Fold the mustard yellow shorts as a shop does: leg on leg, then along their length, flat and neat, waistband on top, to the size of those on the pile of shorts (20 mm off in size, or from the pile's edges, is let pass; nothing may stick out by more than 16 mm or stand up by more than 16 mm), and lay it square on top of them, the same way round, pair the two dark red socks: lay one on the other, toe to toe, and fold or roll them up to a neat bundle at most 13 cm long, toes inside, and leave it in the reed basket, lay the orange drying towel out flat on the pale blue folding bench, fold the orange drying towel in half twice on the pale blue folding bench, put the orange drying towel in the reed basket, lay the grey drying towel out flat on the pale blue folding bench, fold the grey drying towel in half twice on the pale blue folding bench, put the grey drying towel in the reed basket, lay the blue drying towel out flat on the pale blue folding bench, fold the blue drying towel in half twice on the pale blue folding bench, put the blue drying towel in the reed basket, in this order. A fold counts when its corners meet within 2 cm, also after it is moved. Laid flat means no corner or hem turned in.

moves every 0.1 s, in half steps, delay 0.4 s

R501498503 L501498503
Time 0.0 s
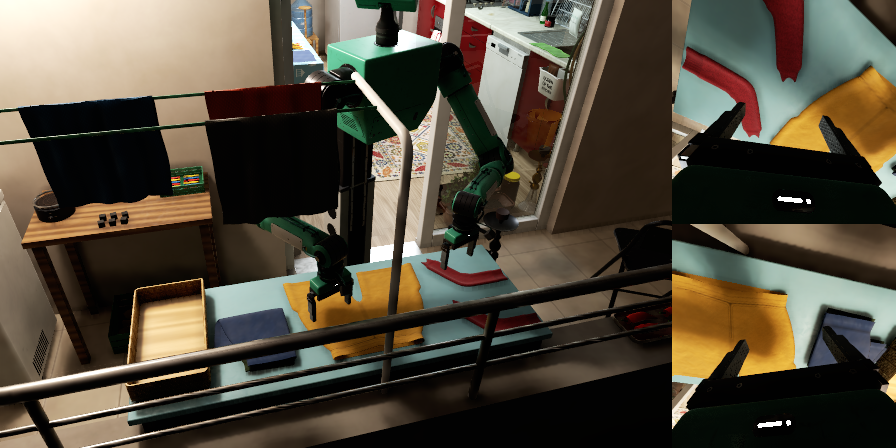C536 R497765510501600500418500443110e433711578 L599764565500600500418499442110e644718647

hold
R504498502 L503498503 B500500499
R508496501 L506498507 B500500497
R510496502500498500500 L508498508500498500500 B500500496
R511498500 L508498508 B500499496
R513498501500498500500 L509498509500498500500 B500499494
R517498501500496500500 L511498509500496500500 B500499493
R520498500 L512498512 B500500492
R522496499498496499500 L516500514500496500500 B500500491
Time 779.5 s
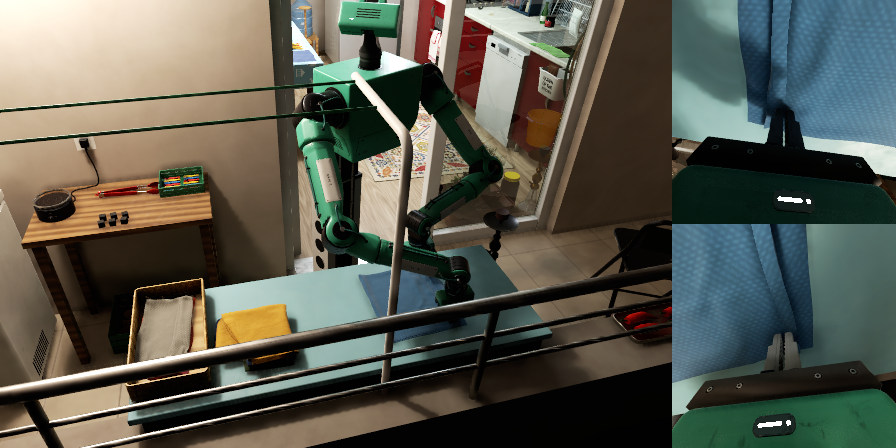C536 R597806540508600502597492522004e503726552 L576805602508600502403508478004e641734661

R501502503498500505500 L505502502498500505500
R503502503498500505505 L507504503499500506507
R505502502500500504500 L507502503500500504500
R505502502500500504505 L507502503498500504507
R505502502 L509502504
R505502504499502502506 L508502506499500502506
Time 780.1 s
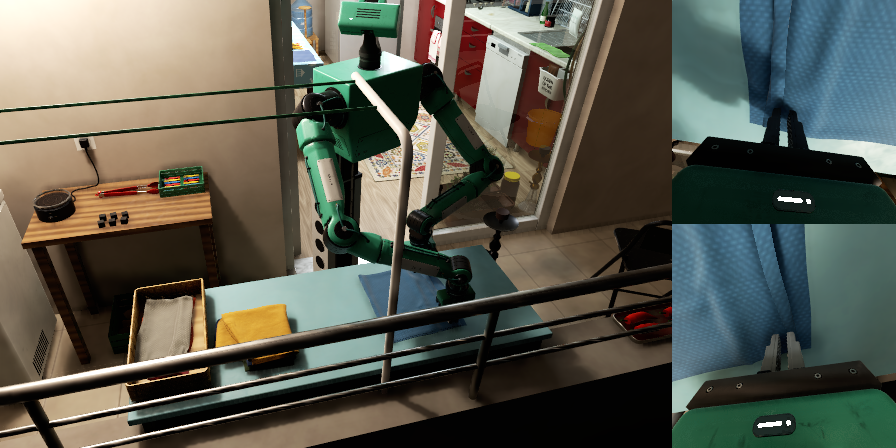C536 R598806540506600501597494522014e504726552 L577805602505600501403505478017e642734663

R503502503 L506502505
R504502502499500502505 L507504503500500500507
R505502502 L509502504
R505502504500500500505 L509502504500500500507
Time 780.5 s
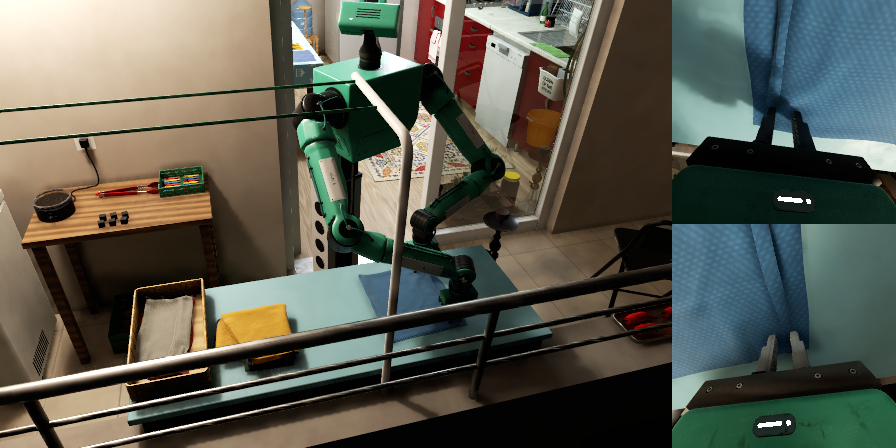C536 R599806540503600501597496522025e507725552 L578805603503600500402503478030e643734665

R505502504500500500500 L509504504
R503504503499500502505 L507502503500500500506
R504504502 L509502504
R504502502500500500505 L507502503500500500507
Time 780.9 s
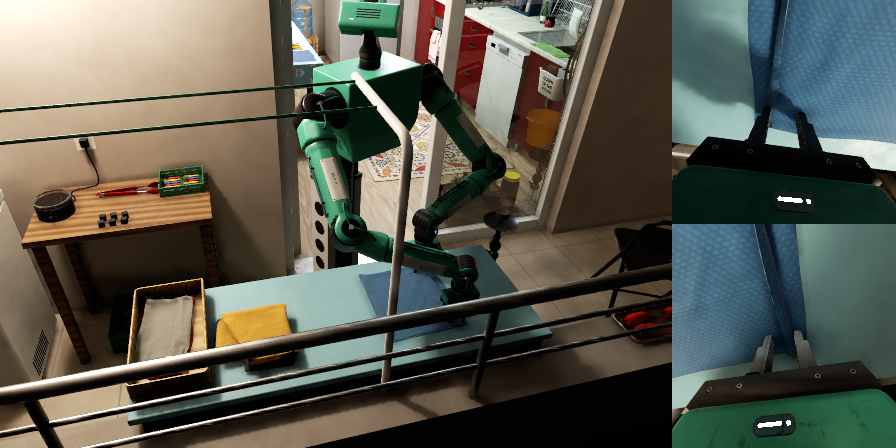C536 R600806541502600501598498522035e509725553 L580805603502600500402502478043e645733666

R505502502 L509502504
hold
R501502503 L504502502501498498497
hold
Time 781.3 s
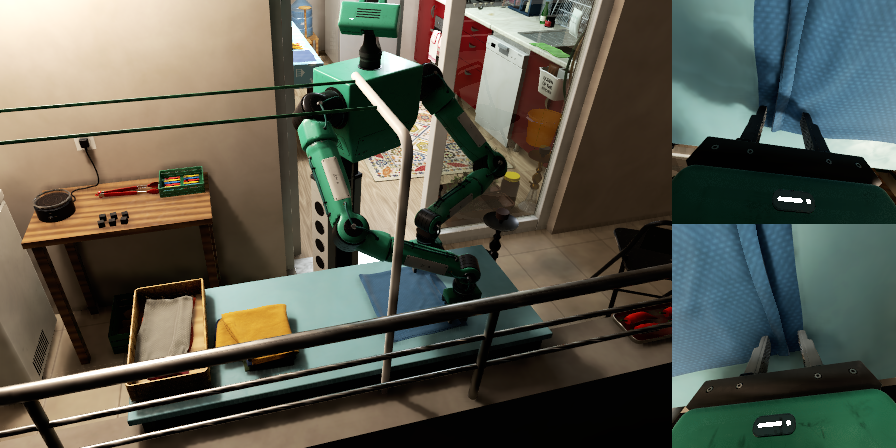C536 R601806541501600500598499522045e511725554 L581805603501600500402501478057e646733667

L504504502500500500500
hold
hold
L501502503
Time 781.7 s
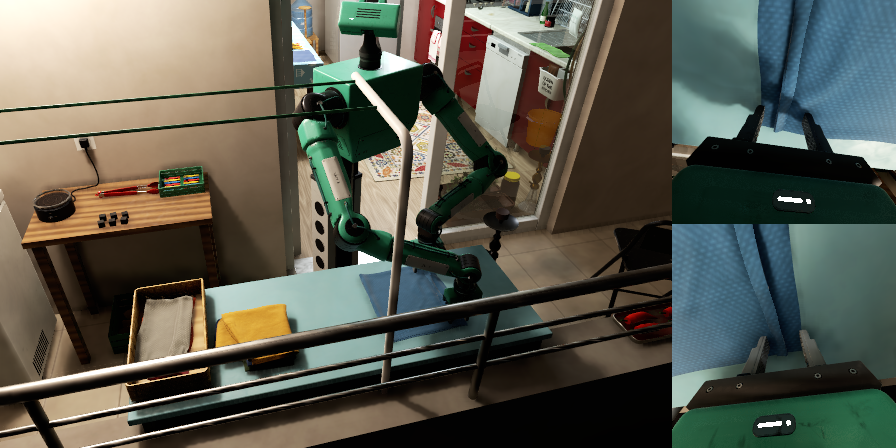C536 R602806541501600500598499522046e512725554 L582805604501600500403501478054e646733668

hold
L501502503501500498503
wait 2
L501502503501500498497
R499502502501500498503
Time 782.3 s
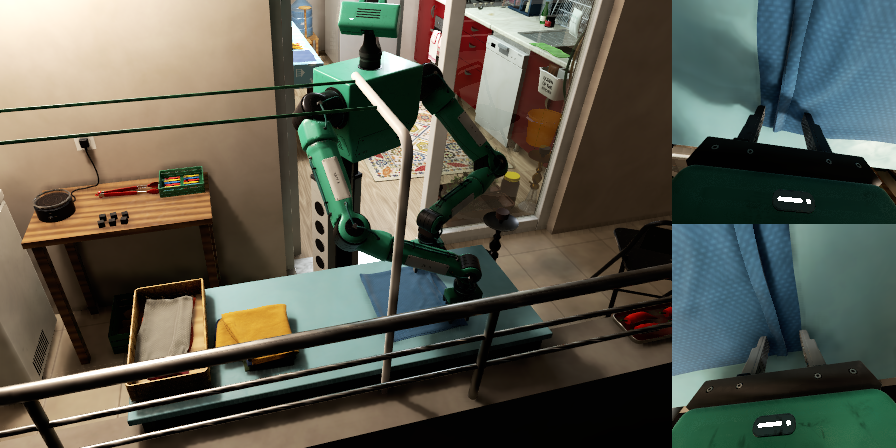C536 R602806541501600500598499522046e512725554 L582806604500600500402500478054e647733668

R499494502500500500500 L500492500501502498500
R499484502500504500503 L500482500501504498506
R499474502500512500500 L500476500500512500500
R497472503499520502500 L498476499500522500500
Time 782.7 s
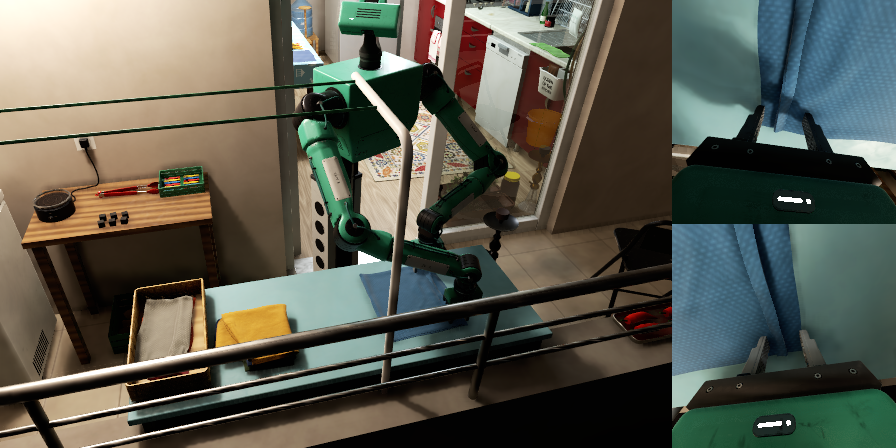C536 R602806541501600500598499522046e512725554 L582805604500600500402500478055e647733668

R497480503499528502500 L497482497500530500500
R495488502500534500505 L498488495500534500503
R489492504500538500500 L496492494500536500500
R489492506500536500500 L494492493500536500500
